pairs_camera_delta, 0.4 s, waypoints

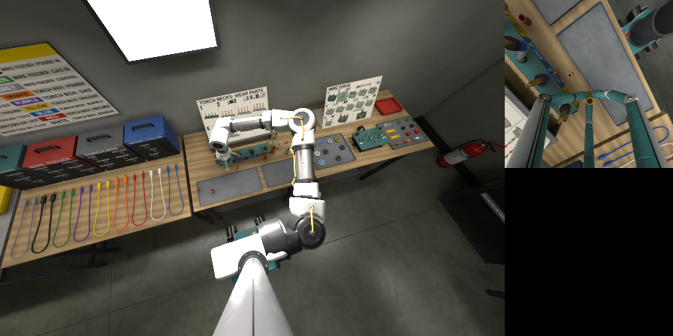R -148 -13 1019, 0 40 92, -74 62 -27, 10, tips 0 -10 199, 10 6 199, -11 7 199. Base. Camera 1081, 0 -40 -92

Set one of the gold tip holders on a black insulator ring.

position x=+49 y=-86 z=-15 rotation rx=+0.0 ry=+0.2 rz=-0.1 grip=-10 thumb thumb_x=+0 thumb_y=+9 thumb_z=-3 index index_x=-14 index_y=-6 index_z=-6 middle middle_x=+14 middle_y=-8 middle_z=-6 | base forward=+0 left=+0 turn_left=+0.0
